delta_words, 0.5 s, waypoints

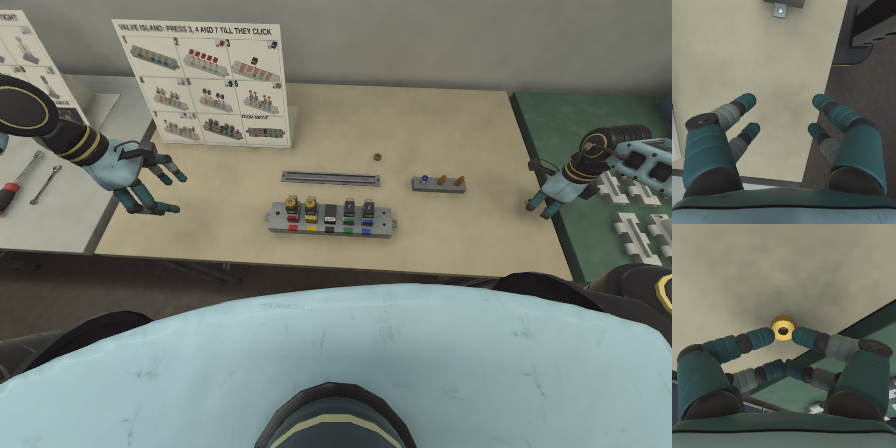R 559 554 287, 11 99 -12, 74 0 68, 14, tips 19 -15 109, 19 15 109, -19 6 107, -19 -6 107. L -351 407 245, 21 98 2, 7 0 -100, 58, tips 19 37 131, 19 -37 131, -19 -36 131, -19 37 131. Base. Camera 573, 0 92 40, 100 0 0

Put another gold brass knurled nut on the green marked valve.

R left 153 up 35 near 4 ccw 35 close 14t500505497i500492495m500496497r500504497 L right 0 tipaway 0 open 1t500500500i500500500m500500500r500500500 B500500500
